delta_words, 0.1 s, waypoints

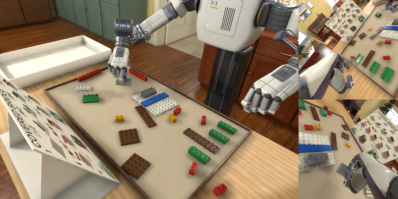R -98 448 751, 0 100 1, -15 0 -99, 7, tips 17 31 106, 18 63 108, 7 44 68, -10 41 61, -21 40 55. L 300 338 421, 0 100 0, 95 0 32, 14, tips 17 -27 106, 18 -67 108, 6 -43 74, -10 -40 66, -21 -39 59. Base. Camera 519, 2 59 81, 100 -3 0

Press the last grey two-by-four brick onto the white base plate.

R right 90 near 60 ccw 25 close 3t501502499i501498499m500500500r500499500l500500500 L left 1 tipaway 0 open 1t500501501m500500500r500499500l500500499 B500500500
